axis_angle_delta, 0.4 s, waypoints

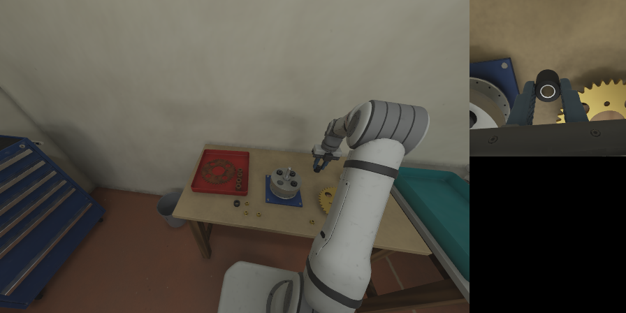R 629 -159 132, 1 0 -100, -3 -100 0, 28. Base. Head 10 42. Camera 6 164 703, 73 13 -67, 18 -98 0

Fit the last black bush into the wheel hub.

position: -6.4 10.7 8.4; rotation: 0.02 0.16 -0.99 2.9; gripper: 0.0
base: 0.0 0.0 0.0
head: -0.1 -0.1
